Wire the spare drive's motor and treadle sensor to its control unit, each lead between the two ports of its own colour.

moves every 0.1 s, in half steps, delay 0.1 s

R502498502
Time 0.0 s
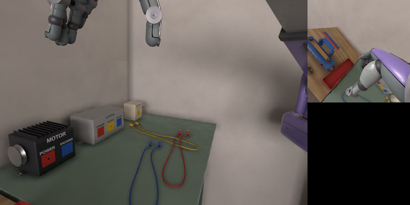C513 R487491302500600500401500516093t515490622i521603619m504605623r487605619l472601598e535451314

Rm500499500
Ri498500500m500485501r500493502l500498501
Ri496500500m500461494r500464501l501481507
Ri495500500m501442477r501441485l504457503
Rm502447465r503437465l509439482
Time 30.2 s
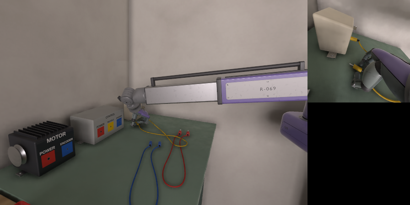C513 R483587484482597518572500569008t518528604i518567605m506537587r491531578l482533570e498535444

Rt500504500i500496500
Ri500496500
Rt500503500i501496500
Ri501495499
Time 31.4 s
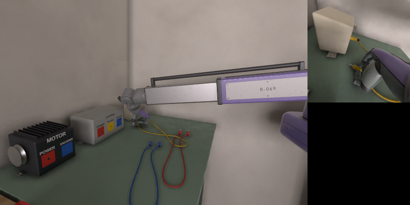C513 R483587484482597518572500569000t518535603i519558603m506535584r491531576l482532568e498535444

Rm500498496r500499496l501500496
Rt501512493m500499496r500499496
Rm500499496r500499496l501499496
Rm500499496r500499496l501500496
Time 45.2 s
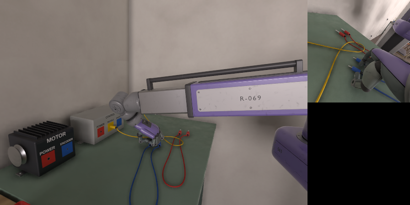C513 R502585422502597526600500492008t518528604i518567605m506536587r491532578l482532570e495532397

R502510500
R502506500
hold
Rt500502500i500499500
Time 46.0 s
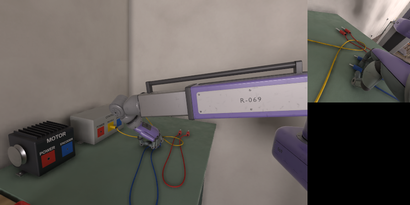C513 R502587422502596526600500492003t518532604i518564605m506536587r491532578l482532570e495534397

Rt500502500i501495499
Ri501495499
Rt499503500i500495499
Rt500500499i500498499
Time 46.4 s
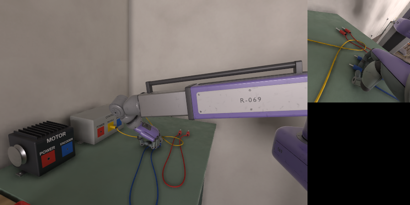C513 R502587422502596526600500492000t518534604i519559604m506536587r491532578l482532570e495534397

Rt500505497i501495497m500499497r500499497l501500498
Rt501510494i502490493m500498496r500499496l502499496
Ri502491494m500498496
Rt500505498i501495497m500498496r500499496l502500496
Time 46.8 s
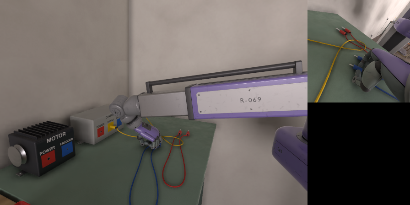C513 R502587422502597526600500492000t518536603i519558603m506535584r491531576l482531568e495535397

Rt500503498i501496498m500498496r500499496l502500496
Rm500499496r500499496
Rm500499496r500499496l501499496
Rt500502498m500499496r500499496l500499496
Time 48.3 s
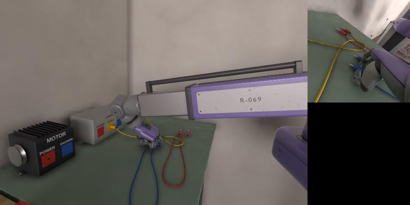C513 R502586422501596526600501492000t518536604i521558603m507533570r492529564l483531556e495534397

R488426482505486515500t500503497i499494497r500500499l501500500
R472416465506468517500t500502498i499496498
R454428447505452515500i501495497
R434448430504440509500t500504496i501493496
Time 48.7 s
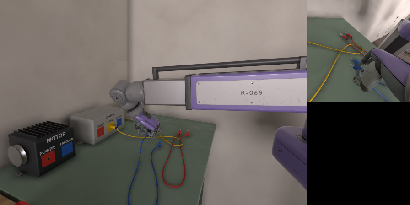C513 R497572417488595528599510508000t518536604i519559604m507533570r492529564l483531556e498522390

R425468426503436505500t500505496i502492495l500500501
R419484425502434502500t500507495i502491495
R414494424504434499500t500508495i502490494
R411504427505436495500t501509494i502489493l501500501
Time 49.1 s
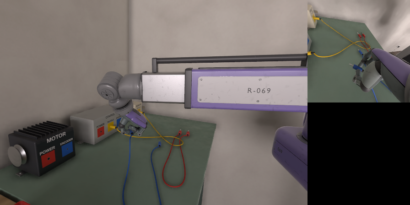C513 R480566402474594521585512551000t518536604i520558603m507533570r492529564l483531556e497515370

R407514430504436491500
R407524438504440489500t501512493i503487492
R407532446506444489500
R412538462506456489500
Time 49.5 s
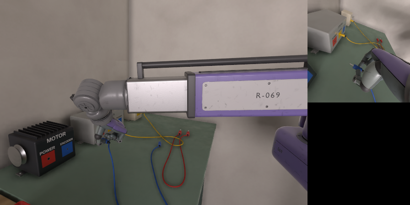C513 R461570388473595513556505583000t518536604i519558603m507532570r492529564l483531556e488518355

R424538479504472491500
R444530496501488496500
R462518504
R479508509t501510493i502490495
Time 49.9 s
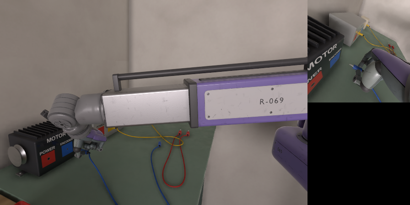C513 R447576383477597511541499591000t518536604i519557603m507532570r492529564l483531556e476525350

R493502506500500500500t500507495i501494497
Rt500505496i501495498
hold
Ri501494497
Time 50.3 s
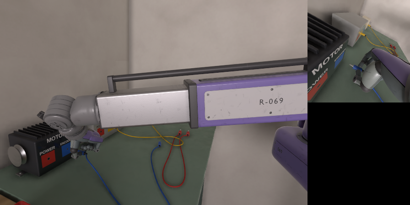C513 R445577384477597511541499591000t518536604i519558604m507532570r492529564l483531556e473527350

hold
hold
R492498502498502500500
R482496504498504498500
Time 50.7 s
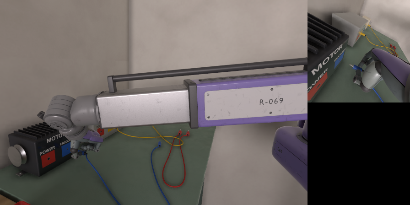C513 R445577384477597511541499591000t518536604i519558604m507532570r492529564l483531556e473527350

R477496507498504498500
R477498509
R482498510
R486498509
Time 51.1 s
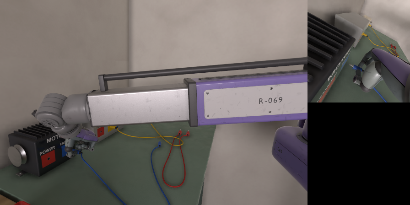C513 R440577385478597510543500590000t518536604i519558604m507532570r492529564l483531556e468526352

R491498506
R493498504
R493496504
R493496506
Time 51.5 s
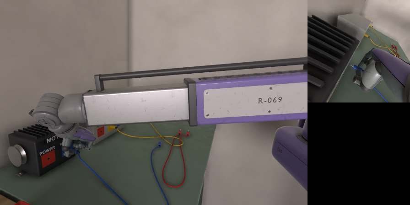C513 R437577386478597510543500590000t518536604i519558604m507532570r492529564l483531556e465526353

R495498505
R495498505
hold
Rt502507496i502492496
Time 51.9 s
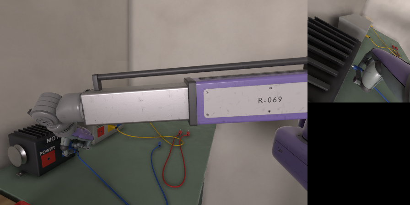C513 R436577387478597510543500590000t517537604i519558604m507532570r492529564l483531556e464526354

Rt502508495i502491495
Rt502509494i502490494
Rt502513491i502487491m500500501
R495500503500504500500t504521484i504480484m500500502r499500500l501500502
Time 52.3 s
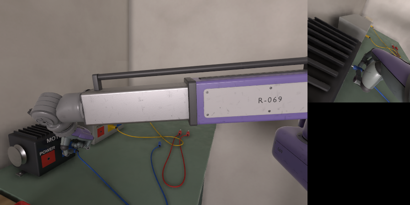C513 R436577387478597510543500590000t517537604i519558604m507532570r492529564l483531556e464526354

R489500504500506500500t505526478i506476479
R487500505500506500500t506527477m500500501r499500499
R489500504500506500500t505528476m500500499
R487500505500506500500i506477481r500500498l501500500
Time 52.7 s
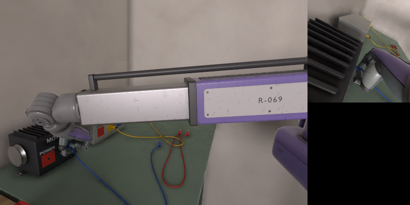C513 R435577387478597511546500589000t517537604i519556602m507532571r492529565l483531557e461526354

R485500507500506500500t506527476
R485502507498506500500
R483502508t506526477i506476477
R487502507500498498500
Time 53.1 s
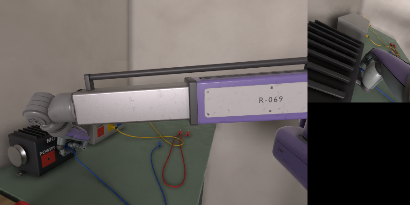C513 R433577388478597512550501587000t516538604i519557603m507532570r492529564l483531557e458526354

R488502509500492500500
R487502507500492500500
hold
hold
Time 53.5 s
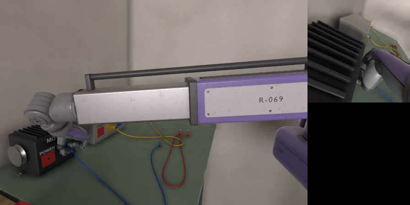C513 R433577388478597511547500588000t514538604i519557603m507532570r492529564l483531557e459526355

R495502505500498498500
R499502504500496498500
R504500501500494498500
R508500500
hold
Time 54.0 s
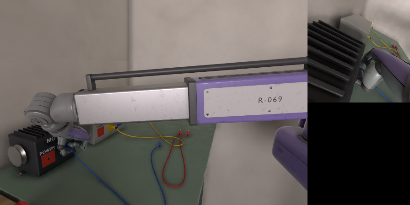C513 R433577388478597511545500589000t515538604i520557603m507532570r492529564l483531557e460526354

hold
R498500502
R495500505t504521483i504480484
Rt501508495i501492495r500500499l500500501
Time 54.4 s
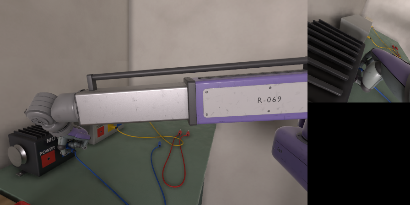C513 R433577388478597511544500590000t516538605i520557603m507532570r492529564l483531557e460526354

Rt501500500i500501500r500500499l500500499
Rt501499500r499500500l501500500
Rr499500500l501500500
Rt501499499i501500500r500500501
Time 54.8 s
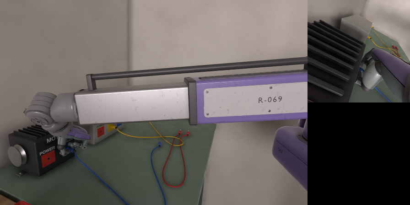C513 R433577388478597511544500590000t515536605i519559603m507532570r492529564l483531556e460526354

Rt501497500i500502501r501500500
Rt501493500i499506501m500501505r500500503l500499504
Rt502493501i498507502m500502509r499501507l500500508
Rt502496499i499504501r499501505l499500507
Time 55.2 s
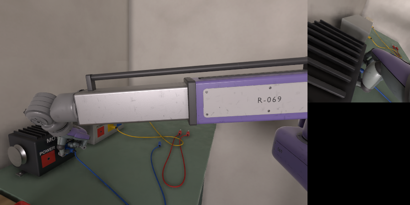C513 R433577389478597511544500590001t516532605i519562604m507533572r492529566l483530558e460526355

R502496502m500503509r499500503l499502509
R504488499t500498499i499503500m500501504r500501503
R506480499t500498500m500501503l500501506
R508468498m500501503r500501503l501501504
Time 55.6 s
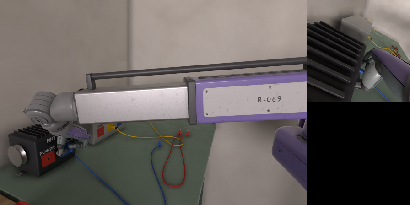C513 R433576388478597511544500590007t517528604i518567605m507535582r492530573l481531567e460526355

R510460500r500501503
R524452499499500504500r499501503l501501502
R545448499498504509500t500501500m499500503
R577456504496518511500i500499500
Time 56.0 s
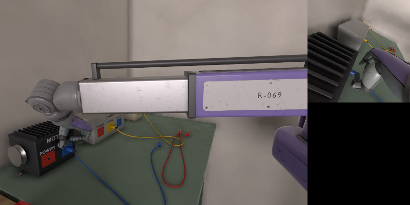C513 R436568388477597510544501590010t517527604i517568605m507536584r491531577l482532570e462519354

R603470513495534513500
R615482522492544512500
R614490527490548510500
R611496531490552510500
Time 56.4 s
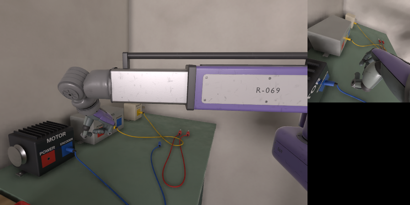C513 R456562391471595513564510576008t517528604i518568605m506536586r491531578l482532570e479513357

R609500532491554508500
R610502536493556506500
R606506537495556503500
R604510539496556501500
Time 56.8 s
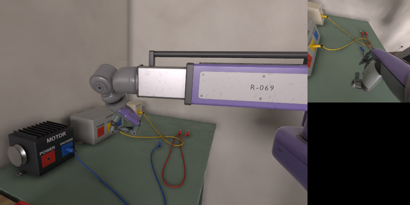C513 R479562397470594519587518546008t517528604i518568605m506536586r491532578l482532570e494511366

R603512539495558497500
R598516538495556495500
R590520536497550495500
R577526533498538492500
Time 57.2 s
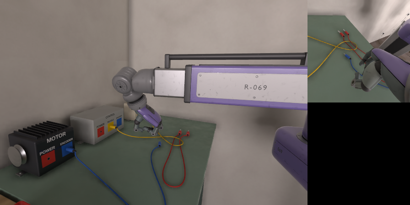C513 R499565405480595526598518509008t517528604i518568605m506536586r491532578l482532570e505512377

R561528526496526491500
R536526517496514493500
R518520508499506494500
R507510503
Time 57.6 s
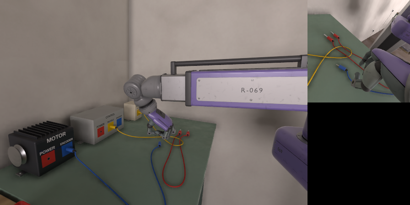C513 R510571410489596526599514493008t517528604i518568605m506536586r491532578l482532570e511517385

R502502502
hold
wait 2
R499512516499500496500
R501526535498500492500
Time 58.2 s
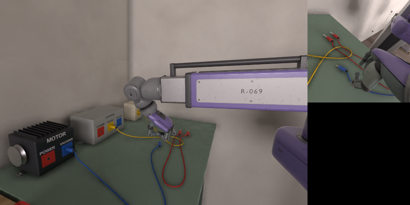C513 R511572410490596526599513493008t517528604i518568605m506536586r491532578l482532570e511519385

R500540547499500486500
R500546547499502484500
R500546537499502486500
R501542524500500492500
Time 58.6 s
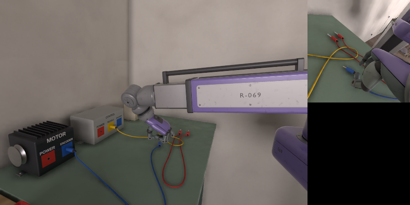C513 R511579418498597525600504492008t517528604i518568605m506536586r491532578l482532570e506527393

R502530510
R503520503
R502510500500500500500
R500506500
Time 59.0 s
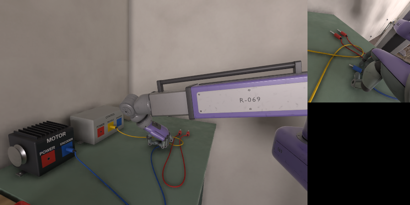C513 R511586421502597525600500492008t517528604i518568605m506536586r491532578l482532570e504534396

hold
R500502500t500501500i500498500
Rt500504500i500496500
hold
Rt500504500i501496500
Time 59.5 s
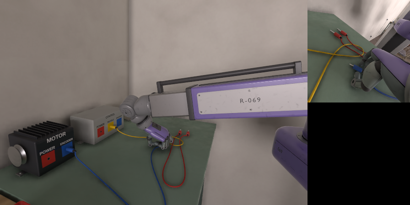C513 R511587421502597525600500492005t518530604i518566605m506536586r491532578l482532570e504534396

Ri501496500
Rt500502500i501495499
Rt500502500i500495499
Rt500503500i500495499
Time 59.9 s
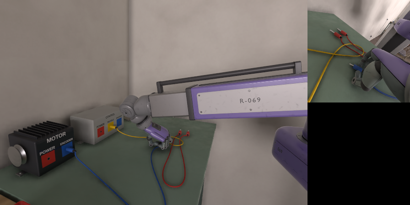C513 R511587421502597525600500492000t518533604i519561604m506536586r491532578l482532570e504534396

Ri501496499
Rt500501499i501498499
Rt500506497i501494496m501499497r500499497l501500498
Rt501511494i502490493m501498496r500499496l502499496
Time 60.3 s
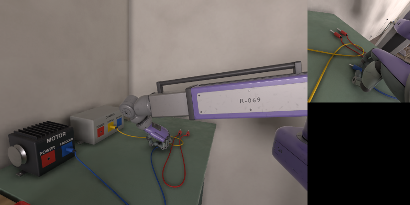C513 R511587421502597525600500492000t518534604i519558604m506536586r491531578l482532570e504534396

Rt501511494i502489493m501498496
Rt501510495m500498496r500499496l502500496
Rt501509496i500491495m500498496r500499496l502500496
Rt500505498i499495498m500499496r500499496
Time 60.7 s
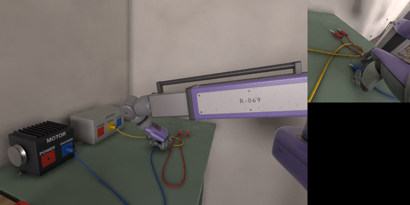C513 R511587421502597525600500492000t518536604i521557603m507533581r491530574l483531565e504534396

Rt500506497i499493497m500499496r500499496l501499496
R502498500t501508495i500491495m500499496r500499496l501499496
R502484500503500503500t501509494i502489494m500499496r500499496
R500466502504498507500t501510494i502488493m500499496r500499496l500500497
